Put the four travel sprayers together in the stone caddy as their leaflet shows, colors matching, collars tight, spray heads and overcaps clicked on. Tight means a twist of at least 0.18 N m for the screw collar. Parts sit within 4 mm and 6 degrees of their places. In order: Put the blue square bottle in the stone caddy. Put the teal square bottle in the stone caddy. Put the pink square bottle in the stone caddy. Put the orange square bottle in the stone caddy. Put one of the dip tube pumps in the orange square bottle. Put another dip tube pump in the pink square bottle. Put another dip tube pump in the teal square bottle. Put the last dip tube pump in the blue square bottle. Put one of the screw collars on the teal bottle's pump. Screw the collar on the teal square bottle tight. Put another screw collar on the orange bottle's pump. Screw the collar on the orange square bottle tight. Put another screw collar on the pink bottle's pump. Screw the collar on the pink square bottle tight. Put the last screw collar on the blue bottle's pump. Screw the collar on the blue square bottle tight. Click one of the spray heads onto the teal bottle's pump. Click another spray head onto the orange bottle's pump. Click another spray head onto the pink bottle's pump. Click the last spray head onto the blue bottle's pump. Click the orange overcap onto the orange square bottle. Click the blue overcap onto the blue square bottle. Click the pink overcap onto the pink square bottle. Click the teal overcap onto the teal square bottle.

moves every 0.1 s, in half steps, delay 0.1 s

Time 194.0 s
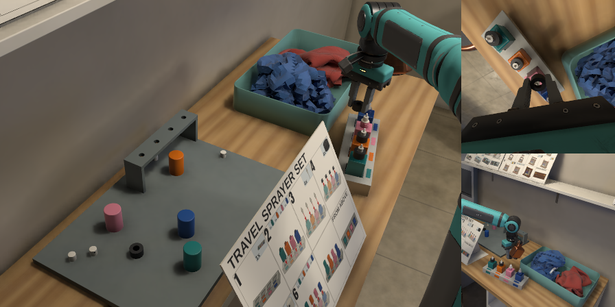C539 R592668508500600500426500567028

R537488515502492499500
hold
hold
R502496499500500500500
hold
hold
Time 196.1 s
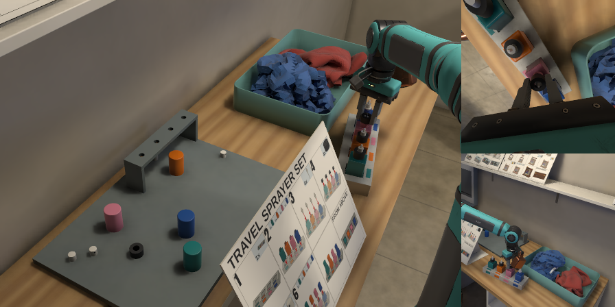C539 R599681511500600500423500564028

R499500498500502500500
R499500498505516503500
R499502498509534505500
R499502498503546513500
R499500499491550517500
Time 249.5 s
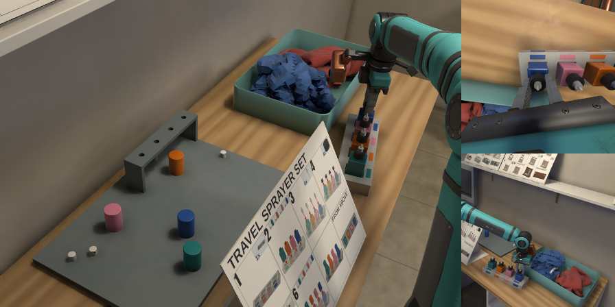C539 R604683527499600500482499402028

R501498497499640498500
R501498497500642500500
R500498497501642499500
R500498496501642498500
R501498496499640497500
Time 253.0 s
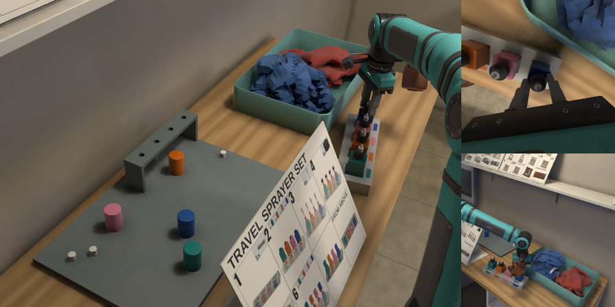C539 R604683527500600500467500595035

R502498496500358500500
R501498498500358500500
R500496497501360501500
R499496498501360502500
R501496496501360502500
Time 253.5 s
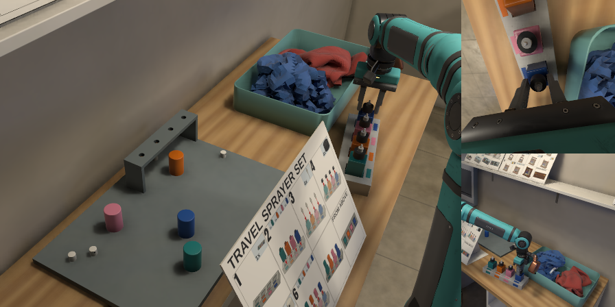C539 R604683527500600500402500522035

R500498498500360500500
R500498498502360500500
R501496498502360501500
R501496498502358501500
R500496497500358500500
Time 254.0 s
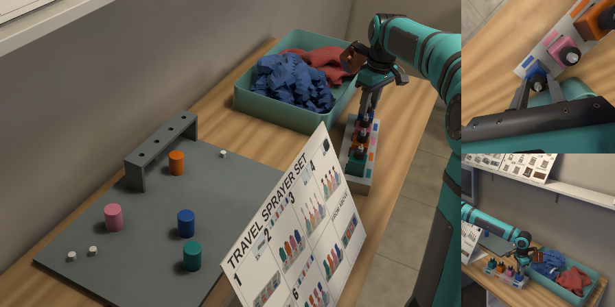C539 R604683527500600500430500428035

R500498497500360500500
R501498497500360500500
R501496498500360500500
R500496498500360500500
R500496498500360500500
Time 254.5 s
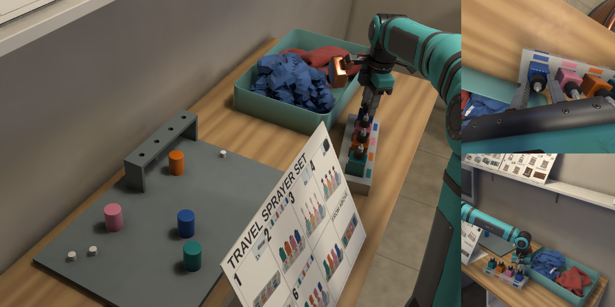C539 R604683527500600500525500403035

R501498498500360500500
R501498498500358500500
R500498497500380500500
R499496498500422500500
R499496498500484500487
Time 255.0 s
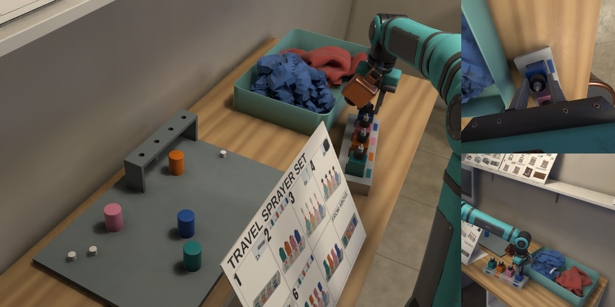C539 R604683527500600500594501465035

R499498498498552501500
R501498498498602501500
R500498496499630498500
R501498497499640498493
R500498497500642500504
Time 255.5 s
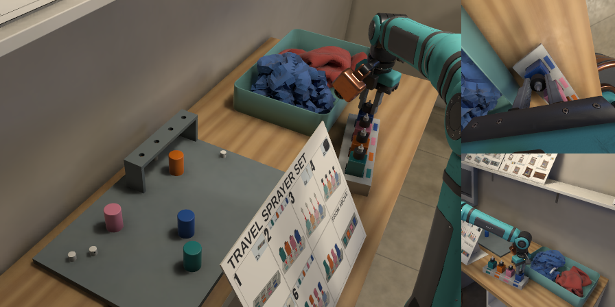C539 R604683527500600500567500426027

R501498496500640500500
R502498496500640500500
R501498496500640500500
R500498496500642500500
R501498496500642498500
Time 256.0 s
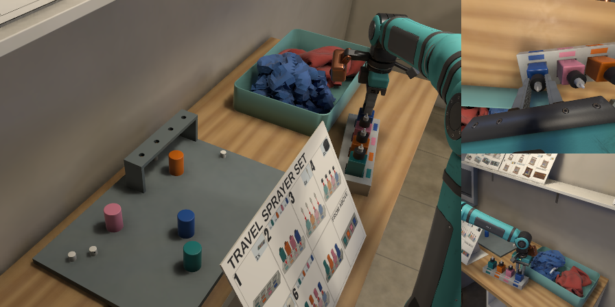C539 R604684527499600500472500404027

R501498497499640498500
R501498497499640498500
R500498497500640500500
R499498497501640498500
R501498496501640498500
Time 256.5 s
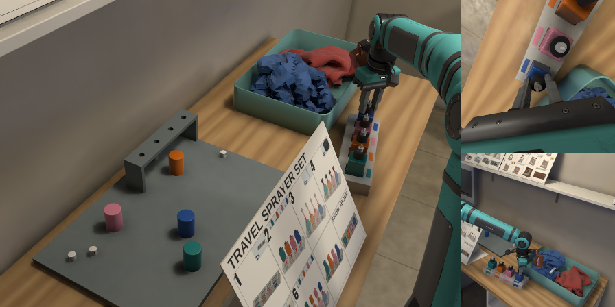C539 R604684527499600500403499474027

R500498498500640498500
R500498498500642500500
R501498498500642498500
R501498497499642498500
R500498497499640498500
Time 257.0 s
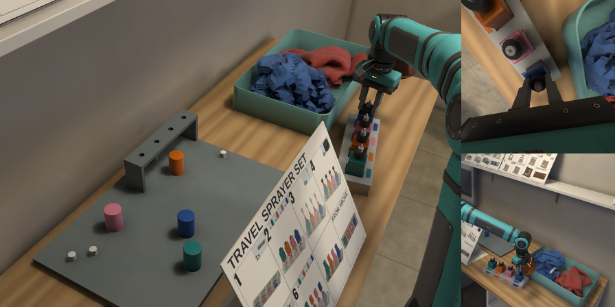C539 R604684527499600500427499569027

R500498497498640499500
R502498497498640499500
R501498496498640499500
R502498496498640500500
R502498498498642498500
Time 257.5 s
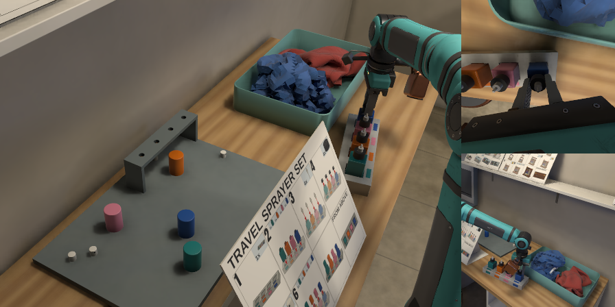C539 R604684527499600500520500598027

R501498497497642499500
R501498497497642499500
R500498497499638498500
R500498497500604500500
R499498497500562500500
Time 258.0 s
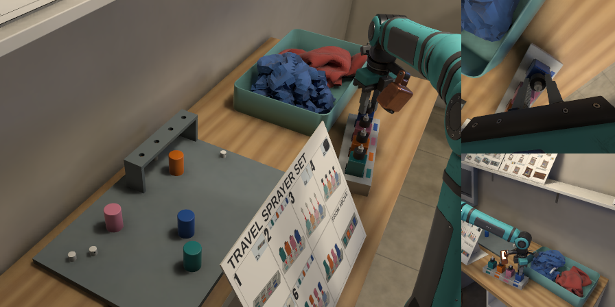C539 R604684527500600500593500536028

R501498498
hold
hold
hold
R500498498500460500510
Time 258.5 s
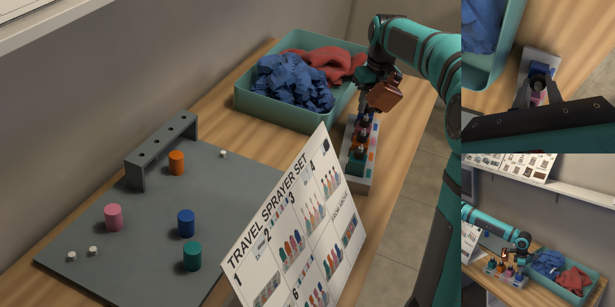C539 R604684527500600500598500519028

R500498498500420500506
R500496498502388500500
R501496496502378501500
R500496496502376501500
R500498497500374500500
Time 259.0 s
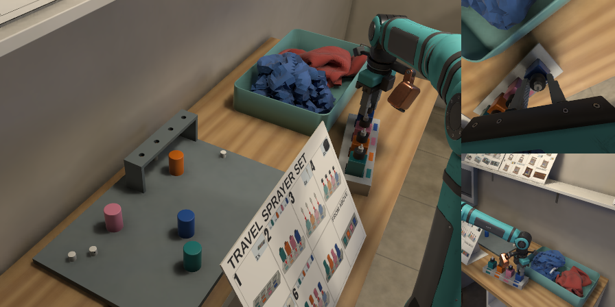C539 R604684527499600500569500573034

R499498498500374500500
R499496498502374499500
R499496498502374499500
R500496496502382500500
R500498498500414500500
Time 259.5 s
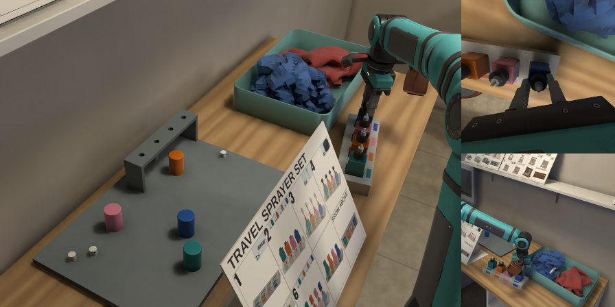C539 R604684527500600500484500599034

R500498498500462500488
R501498498500528500500
R502496496500582500500
R501498496500618500500
R501498496500632500500
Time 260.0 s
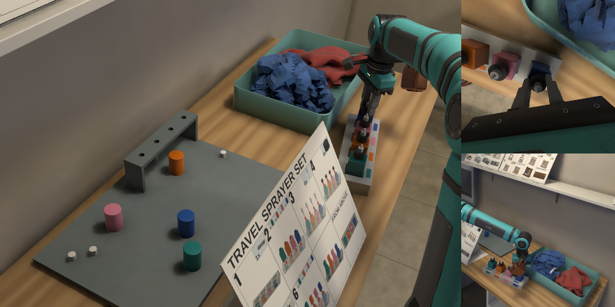C539 R604684527499600500484500599029

R500498496500636498492
R502496496498638498500
R501496496498638501500
R501496497498632501500
R500496497500610500500
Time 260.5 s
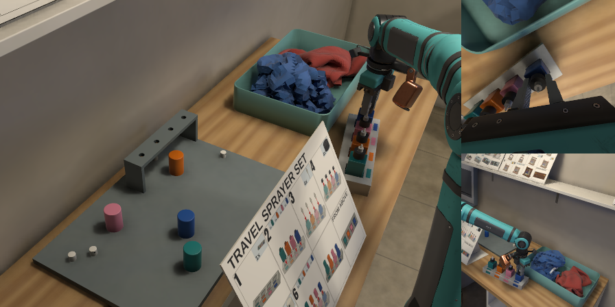C539 R604684527500600500572500569029

R500496497500584500500
R501498498500556500500
R501498498500538500500
R501498498500528500500
R501498498500520500500
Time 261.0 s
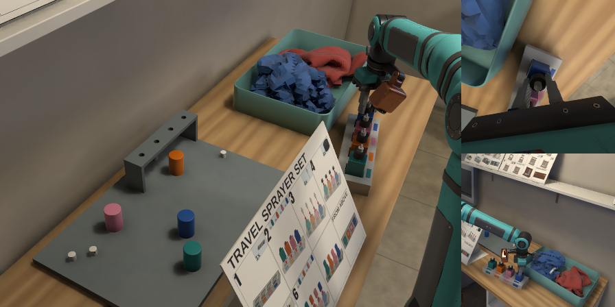C539 R604684527500600500597500526028

R500498498500514500500
hold
hold
hold
R500498498502502500512
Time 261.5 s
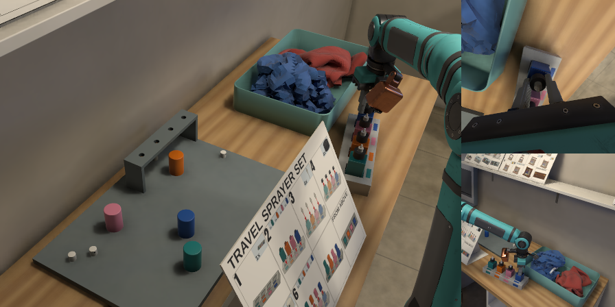C539 R604684527500600499598500519028

hold
hold
hold
R500492498
R500472498
R497446495
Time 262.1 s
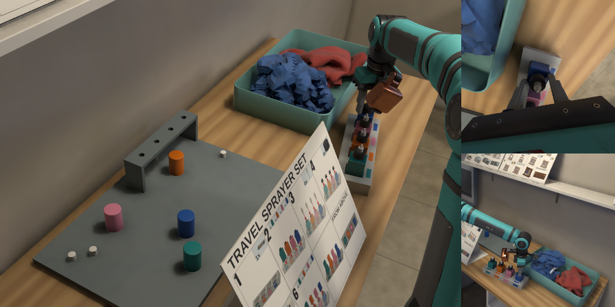C539 R604684527500600500598500518040

R479424490500496500500
R457416482500494500500
R420442470500488500500
R390478459500482500495
R369508453500478500500
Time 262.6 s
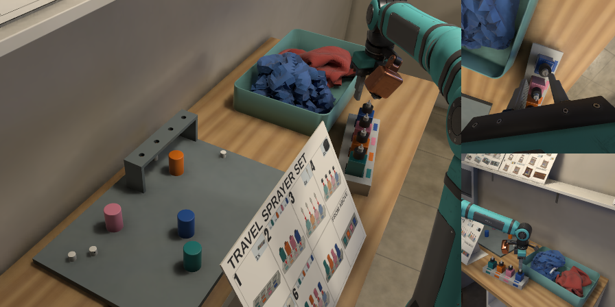C539 R598672525500600500598500521040

R364524452500474500497
R362530450500472500500
R362532451499470502497
R361532450499468502500
R362532451499468502500
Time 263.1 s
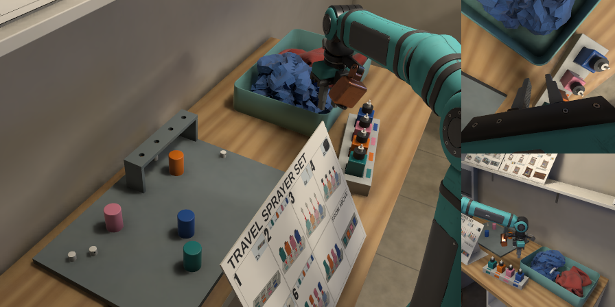C539 R570676516501600500592499539029

R362532450499468502500
R362532449501468503500
R362534451499468502500
R361534449500470500500
R360532451500472500500
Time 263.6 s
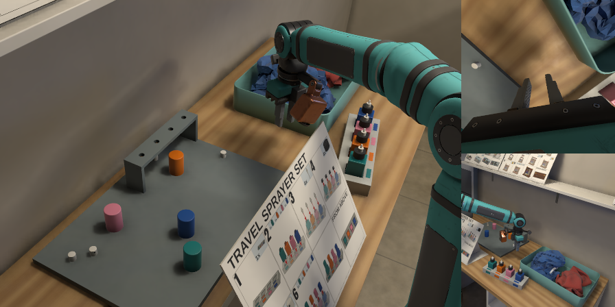C539 R541683506500600500581500559029

R363532450500474503500
R373528454500476503500
R387526460500480503500
R408520468
R433514476499492501500
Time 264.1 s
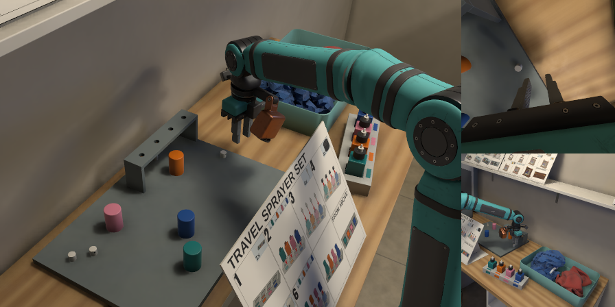C539 R514690497500600500569500573029

R461508484
hold
hold
hold
hold
R501514499
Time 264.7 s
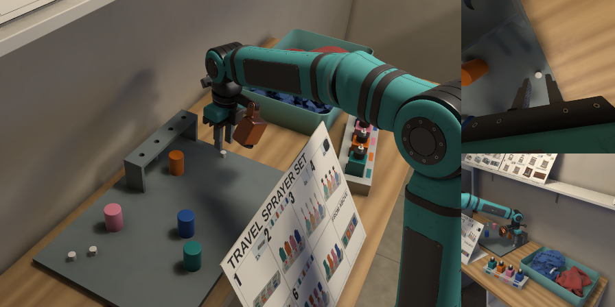C539 R505692493500600499566501575029

R501530499
R501540499
R501536499
R501526499
R501518499
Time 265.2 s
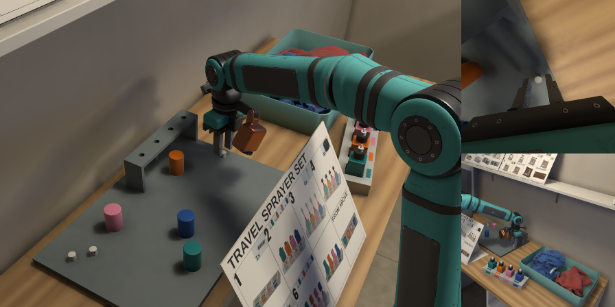C539 R505698494500600499566501575029

R500512497
R500508497
hold
hold
R501498499501500499479
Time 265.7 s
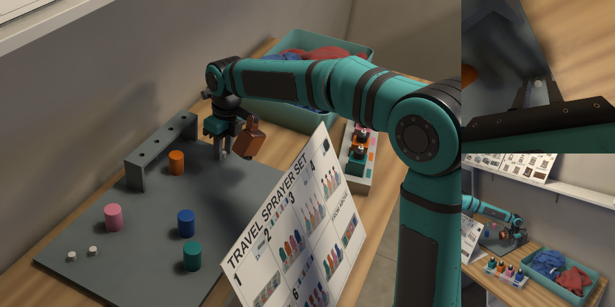C539 R505701494500600499566501575029

hold
R500498497
R500498497
R500494497
R506476498
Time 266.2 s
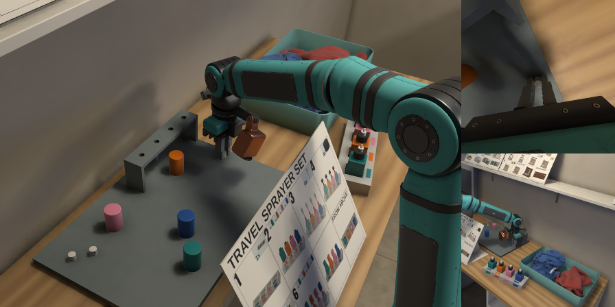C539 R505701494500600500566500575014

R517452495
R547436490501498501500
R580430482
R612436476500496500500
R628444471
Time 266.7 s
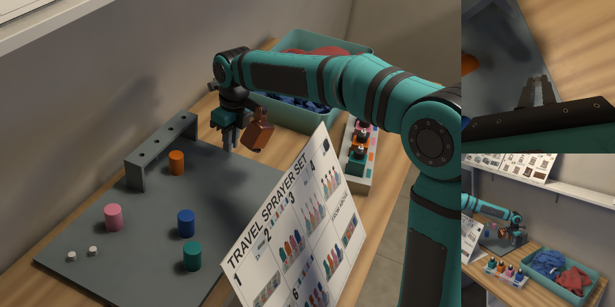C539 R511693493500600500566500576014

R636454471499496498500
R640458471
R642460470500496500500
R642458471
R641458470502496499500
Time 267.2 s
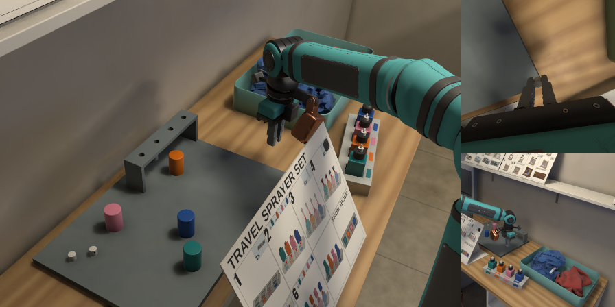C539 R539683487499600500564501577014

R641458471500496497500
R641458472500496497500
R640458471
R630462472500498497500
R616466474500498497500
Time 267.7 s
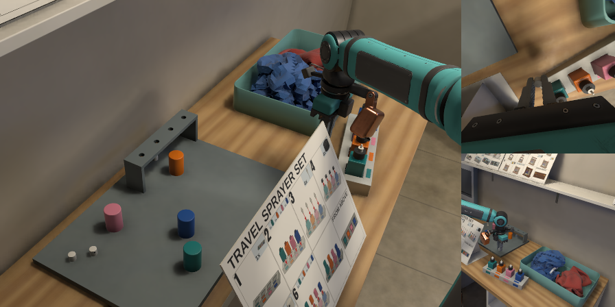C539 R568674481499600500561501579014

R593472479
R569478485
R541486491
hold
R508496497
